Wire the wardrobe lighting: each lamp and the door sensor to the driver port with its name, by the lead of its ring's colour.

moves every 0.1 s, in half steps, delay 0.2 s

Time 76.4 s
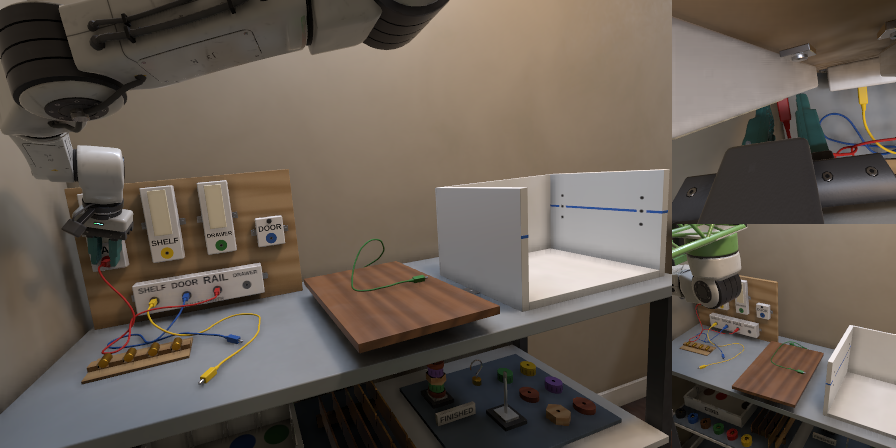C509 R366539425461586533591530529026e433468339

R523472467501482498500e504488460
R538472458501468496500e506490452
R548480451501458496500e508498453
R557492449502448494500e509500459
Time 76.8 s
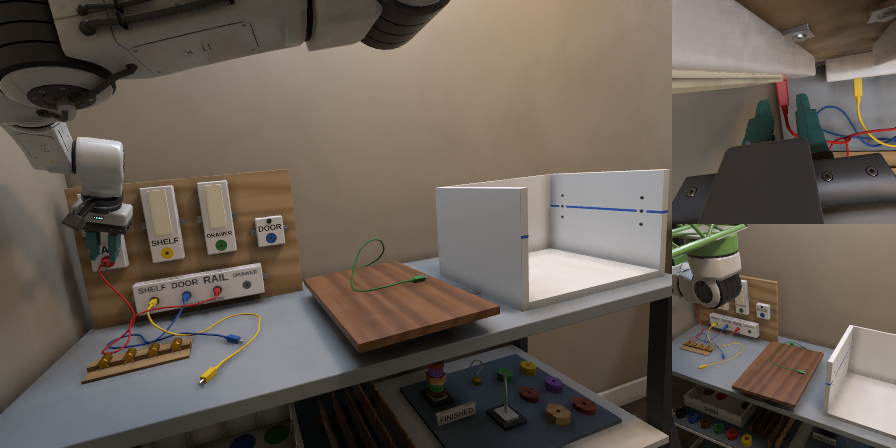C509 R368535421460587530589529534026e433466334

R559504449503442495500
R560516454505440495500
R557520457505440495500
R556522461505440495500
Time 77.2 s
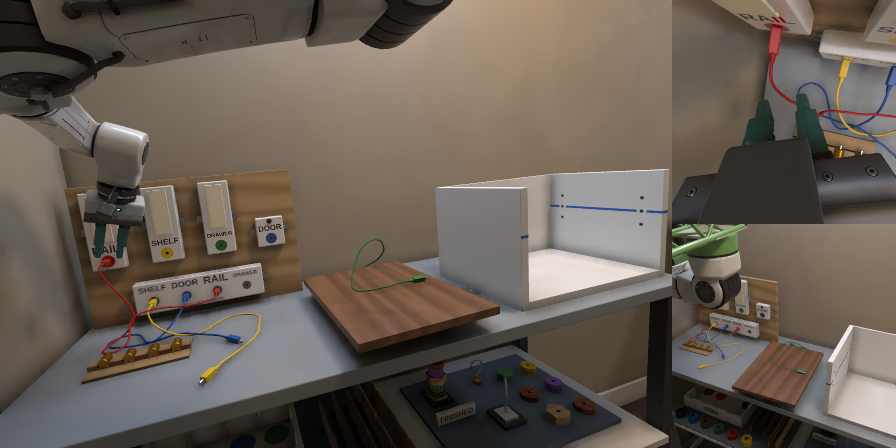C509 R379533411455587517573525564026e435465325

R555522465505440495500e503520503
R553524464505440495500e503520503
R551524464505440497500e505528503
R550524466507440498500e507534504
